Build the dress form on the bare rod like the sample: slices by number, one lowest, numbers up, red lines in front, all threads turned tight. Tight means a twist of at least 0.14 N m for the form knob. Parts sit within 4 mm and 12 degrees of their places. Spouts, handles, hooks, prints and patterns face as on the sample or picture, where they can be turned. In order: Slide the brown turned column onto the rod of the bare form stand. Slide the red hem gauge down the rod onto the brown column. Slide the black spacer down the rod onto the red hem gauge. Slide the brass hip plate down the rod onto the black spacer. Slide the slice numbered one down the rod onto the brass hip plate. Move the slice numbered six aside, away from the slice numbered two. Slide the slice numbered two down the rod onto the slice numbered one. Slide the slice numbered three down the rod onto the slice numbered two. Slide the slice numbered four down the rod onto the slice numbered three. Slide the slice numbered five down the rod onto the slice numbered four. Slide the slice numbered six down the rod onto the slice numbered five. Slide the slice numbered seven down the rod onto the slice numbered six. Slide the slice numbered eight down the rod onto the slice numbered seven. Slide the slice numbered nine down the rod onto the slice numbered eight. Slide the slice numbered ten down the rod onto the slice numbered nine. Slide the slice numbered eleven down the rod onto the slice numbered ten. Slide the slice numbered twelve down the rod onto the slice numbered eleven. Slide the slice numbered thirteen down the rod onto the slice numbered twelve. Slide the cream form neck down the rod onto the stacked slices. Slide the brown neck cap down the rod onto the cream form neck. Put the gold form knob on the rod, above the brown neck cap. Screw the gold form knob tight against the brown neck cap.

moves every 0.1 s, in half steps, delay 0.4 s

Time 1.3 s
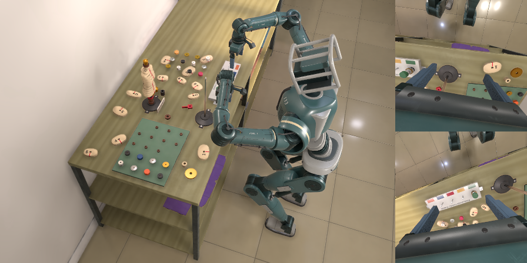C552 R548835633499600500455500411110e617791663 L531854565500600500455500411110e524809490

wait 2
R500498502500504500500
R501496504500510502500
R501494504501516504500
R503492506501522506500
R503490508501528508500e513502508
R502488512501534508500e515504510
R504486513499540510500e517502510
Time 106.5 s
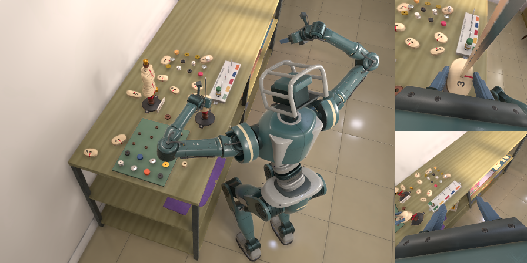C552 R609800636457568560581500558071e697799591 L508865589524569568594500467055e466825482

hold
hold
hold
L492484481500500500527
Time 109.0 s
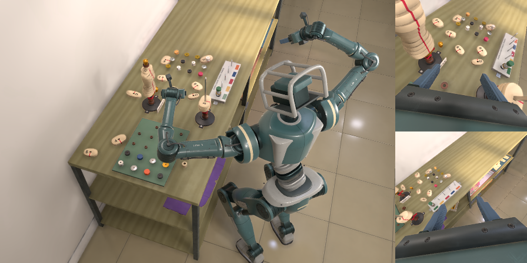C552 R608800636457568560581500558071e697799591 L468856595499570572600500501095e466824480

B485519559
B487515548
B492510532
L502500502500500500500
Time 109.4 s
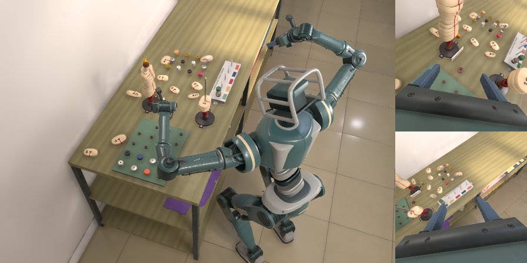C552 R587800628449568553572500569071e684799596 L453856568489570571599500515095e467824459

hold
hold
hold
hold
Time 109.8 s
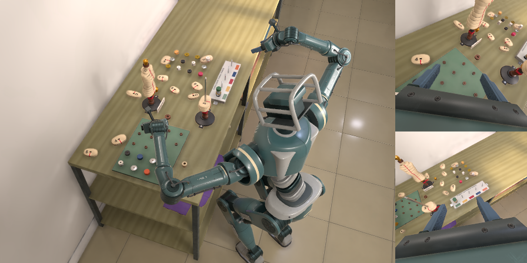C552 R569800619443568546563500577071e667799599 L444856542480570569596500527095e473824432

hold
L494502501
L467518504500492500500
L434534508500486500500
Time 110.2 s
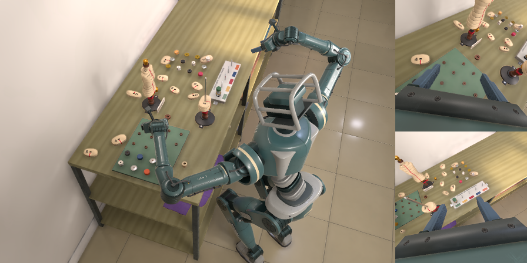C552 R570800620443568547564500577071e667799600 L444856544480570569596500527095e473824432

L412546509500480500500
L402550510500478500500
L398554509500476500500
L400556511500476500500
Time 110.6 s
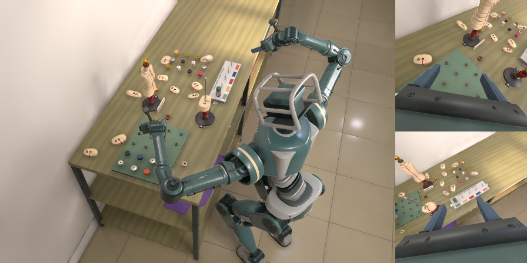C552 R570800620443568547563500577071e667799600 L440859544478570568595500531095e472824433

L402556510500478502500
L406554508502480502500
L419550506502484502500e489508553
L434546508500490500500
